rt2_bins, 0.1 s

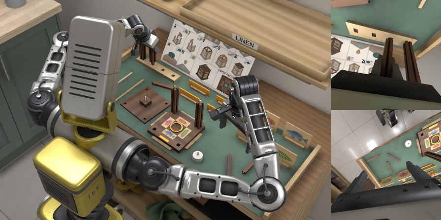R 322 -321 261, 0 0 -100, 34 94 0, 110. L 672 251 115, 50 -5 -87, 9 100 0, 22. Base. Camera -459 -611 1235, 56 40 -73, 58 -82 0

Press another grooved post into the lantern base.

0 128 128 128 128 128 128 0 113 116 131 128 128 128 255 128 128 128
